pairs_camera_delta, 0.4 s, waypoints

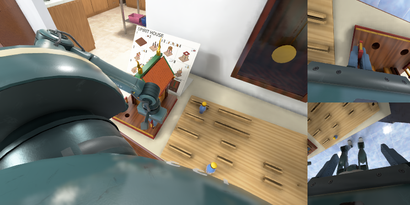R 375 94 151, 0 66 75, 66 56 -50, 110. L 0 90 660, 6 57 82, -87 -36 32, 7. Base. Head 49 49. Camera 630, 0 -66 -75

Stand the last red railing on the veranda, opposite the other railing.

L: position x=-3 y=+3 z=+4 rotation rx=-0.5 ry=-0.3 rz=-0.4 grip=-7 | base forward=+0 left=+0 turn_left=+0.0
